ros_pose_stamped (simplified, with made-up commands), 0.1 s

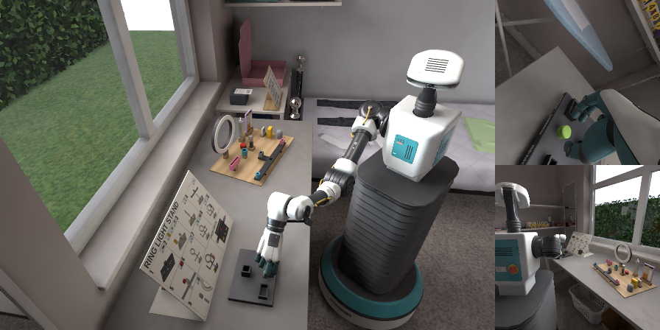R 738 -84 70, 19 -13 -97, 76 65 6, 39, tips 15 20 125, 24 73 125, 6 74 125, -10 40 66, -22 39 60. Base. Camera 1162 351 1002, -49 -60 -63, -75 66 -4
pose: {position: {x: 0.7382, y: -0.0840, z: 0.0700}, orientation: {x: 0.419, y: 0.900, z: -0.020, w: 0.116}}
gripper: {position: 0.0388}
thumb: {thumb_x: 0.0146, thumb_y: 0.0198, thumb_z: 0.1245}
index: {index_x: 0.0238, index_y: 0.0730, index_z: 0.1254}
middle: {middle_x: 0.0061, middle_y: 0.0740, middle_z: 0.1252}
ring: {ring_x: -0.0102, ring_y: 0.0404, ring_z: 0.0660}
little: {little_x: -0.0217, little_y: 0.0386, little_z: 0.0599}
base: {forward: 0.0000, left: 0.0000, turn_left: 0.000}

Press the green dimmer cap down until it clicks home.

pose: {position: {x: 0.7394, y: -0.0846, z: 0.0697}, orientation: {x: 0.486, y: 0.869, z: -0.015, w: 0.086}}
gripper: {position: 0.0263}
thumb: {thumb_x: 0.0151, thumb_y: 0.0259, thumb_z: 0.1235}
index: {index_x: 0.0234, index_y: 0.0696, index_z: 0.1249}
middle: {middle_x: 0.0061, middle_y: 0.0710, middle_z: 0.1247}
ring: {ring_x: -0.0103, ring_y: 0.0402, ring_z: 0.0654}
little: {little_x: -0.0214, little_y: 0.0386, little_z: 0.0599}
